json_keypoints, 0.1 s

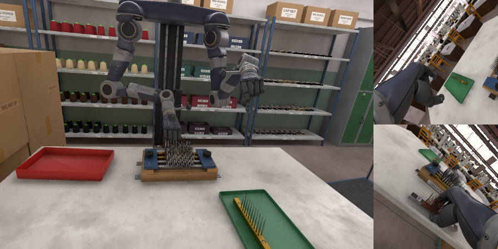R 339 8 18, 21 3 -98, 97 13 21, 15, tips 15 31 124, 21 61 126, 4 60 125, -13 58 122, -28 61 109. L 532 223 261, 50 2 -87, -79 42 -45, 29, tips 15 -16 124, 15 -78 125, 6 -44 74, -10 -40 66, -21 -39 59. Base. Camera 1179 -99 417, -93 17 -33, 15 99 8
{"right": {"points": [314.8, 4.4, 135.8, 322.6, 5.5, 14.9, 356.3, 10.0, 22.0], "thumb": [14.9, 30.7, 124.3], "index": [20.9, 61.0, 125.5], "middle": [4.2, 59.9, 125.2], "ring": [-12.8, 57.8, 122.1], "little": [-27.7, 61.3, 109.3]}, "left": {"points": [472.2, 220.8, 364.8, 512.6, 233.0, 249.9, 551.6, 212.3, 271.9], "thumb": [15.1, -16.3, 124.4], "index": [15.3, -77.7, 125.2], "middle": [6.2, -43.5, 74.1], "ring": [-10.0, -40.0, 65.7], "little": [-21.1, -39.2, 59.4]}, "base": [0.0, 0.0, 0.000]}

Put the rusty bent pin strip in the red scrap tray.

{"right": {"points": [314.8, 4.0, 133.7, 323.8, 4.8, 12.9, 355.5, 9.0, 19.8], "thumb": [14.9, 29.7, 124.3], "index": [20.9, 62.2, 125.7], "middle": [4.2, 54.9, 125.2], "ring": [-12.8, 56.8, 121.1], "little": [-27.7, 56.3, 109.3]}, "left": {"points": [472.3, 220.9, 364.7, 512.7, 233.1, 249.7, 551.6, 212.4, 271.7], "thumb": [15.0, -16.5, 124.4], "index": [15.6, -78.0, 125.0], "middle": [6.3, -43.7, 73.6], "ring": [-10.1, -39.9, 65.7], "little": [-21.4, -39.2, 58.7]}, "base": [0.0, -0.1, 0.000]}
